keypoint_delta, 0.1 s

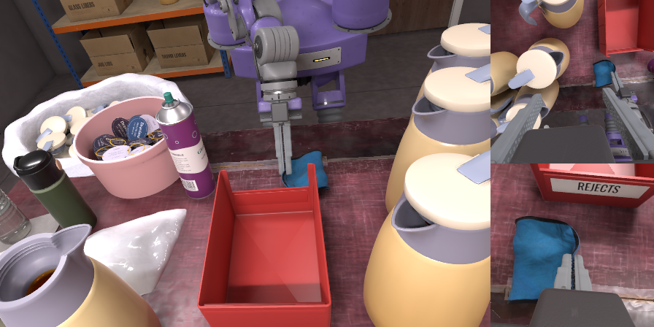R 0 495 520, -4 87 -50, -100 0 8, 2. L 160 134 422, 0 100 0, -100 0 9, 80. Camera 518, -11 66 74, 99 16 0

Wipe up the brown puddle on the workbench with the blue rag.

R499500506496500500505500500 L500500500
